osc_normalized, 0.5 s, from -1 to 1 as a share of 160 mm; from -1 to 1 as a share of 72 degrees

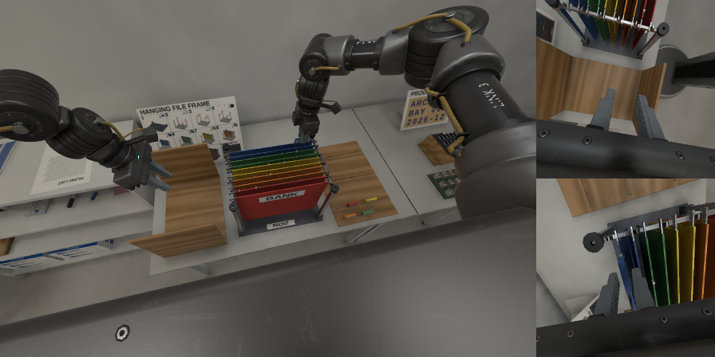R 591 -242 293, 0 0 -100, -100 2 0, 20. L 449 198 375, -1 -34 -94, -100 2 0, 31. Base. Head -12 59. Camera 117 -14 857, 50 -11 -86, -21 -98 0

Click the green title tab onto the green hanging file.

[-0.323, -0.404, 0.209, -0.001, 0.005, 0.015, 0.57, 0.000, 0.000, 0.000, 0.000, 0.000, 0.000, 0.44, 0.000, 0.000, 0.000, 0.000, 0.000]
